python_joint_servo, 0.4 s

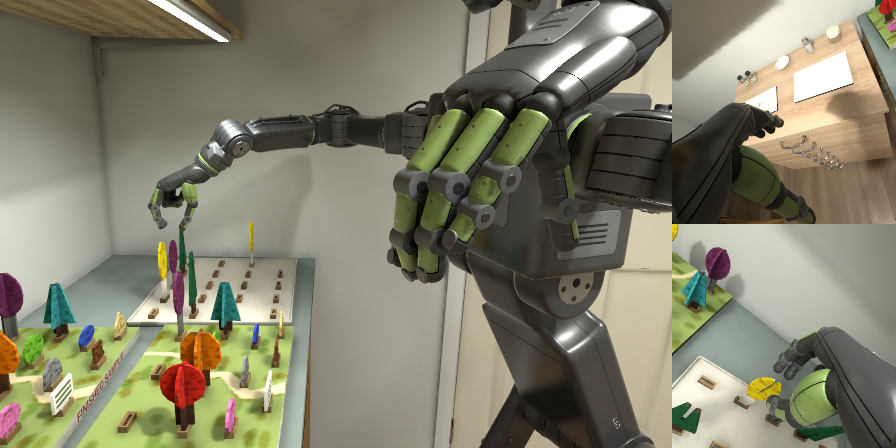R joints 88 85 -92 105 57 -52 49, 499 -476 1028, 13 -3 -99, 95 -29 14, 26, tips 15 27 124, 24 68 126, 6 67 125, -10 40 66, -22 40 58. L joints 102 88 -63 126 -89 92 -143, 359 359 1204, 0 0 -100, -100 0 0, 96, tips 15 12 123, 21 -106 124, 4 -106 125, -13 -107 122, -28 -104 102. Torso joints 472. Base. Camera 553 587 1282, -36 -90 -24, -93 37 2
right.servo_j([1.533, 1.485, -1.601, 1.828, 0.993, -0.912, 0.855])
right.gripper.move(0.026)
right.move_thumb(0.015, 0.027, 0.124)
right.move_index(0.024, 0.068, 0.126)
right.move_middle(0.006, 0.067, 0.125)
right.move_ring(-0.010, 0.040, 0.066)
right.move_little(-0.022, 0.040, 0.058)
left.servo_j([1.773, 1.545, -1.093, 2.198, -1.560, 1.606, -2.490])
left.gripper.move(0.096)
left.move_thumb(0.015, 0.012, 0.123)
left.move_index(0.021, -0.106, 0.124)
left.move_middle(0.004, -0.106, 0.125)
left.move_ring(-0.013, -0.107, 0.122)
left.move_little(-0.028, -0.104, 0.102)
torso.move(0.472)
base.move(0.000, 0.000, 0.000)

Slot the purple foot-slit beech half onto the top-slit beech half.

right.servo_j([1.463, 1.515, -1.599, 1.553, 1.192, -0.722, 0.553])
right.move_thumb(0.015, 0.027, 0.125)
right.move_ring(-0.010, 0.040, 0.065)
right.move_little(-0.021, 0.039, 0.060)
